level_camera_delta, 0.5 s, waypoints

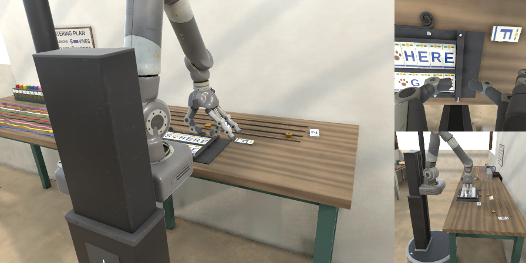R 4 454 1075, 3 100 -2, 88 -4 -47, 32, tips 0 -29 158, 30 124 158, 0 27 160, -30 123 158. Base. Camera 1382, -2 38 92, 100 6 0

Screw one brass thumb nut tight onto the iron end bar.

R500500500500500500501t500500500i500502498m500500500r500502499 B440500500
